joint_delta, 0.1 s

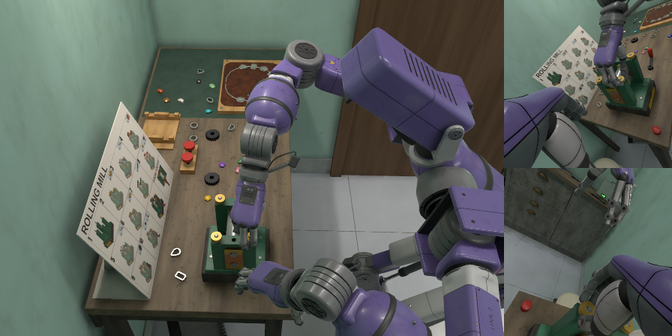R joints 137 20 -95 96 103 -48 -1, 493 114 192, 1 5 -100, 24 97 6, 17, tips 13 32 123, 24 61 124, 8 66 125, -10 41 58. L joints 134 84 -72 113 108 -79 -7, 447 310 273, 0 0 -100, -77 64 0, 96, tips 15 12 123, 21 -106 124, 4 -106 125, -13 -107 122. Torso joints 314. Base. Camera 471 720 1095, 2 -67 -74, -100 -3 -1

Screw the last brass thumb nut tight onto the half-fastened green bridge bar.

R547498452537429535668485t504529487i497488495m498484493r500501499 L500499500499500499500500 B500500500
